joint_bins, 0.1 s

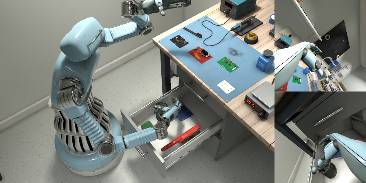R joints 43 21 -20 82 88 -61 9, 542 88 187, -68 65 -34, 72 66 -19, 108, tips 16 26 128, 25 154 128, 6 151 127, -11 153 124, -29 156 103. L joints 75 59 12 139 30 -90 127, 587 192 788, 63 -77 10, -76 -63 -16, 108, tips 16 -23 126, 25 -155 127, 7 -155 127, -11 -156 122, -28 -156 103. Torso joints 117. Camera 713 -888 1575, -20 59 -78, 98 20 -10

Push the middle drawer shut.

112 137 133 151 125 132 132 255 128 128 128 128 128 128 128 128 128 128 128 128 128 128 128 128 128 128 128 128 128 128 255 128 128 128 128 128 128 128 128 128 128 128 128 128 128 128 128
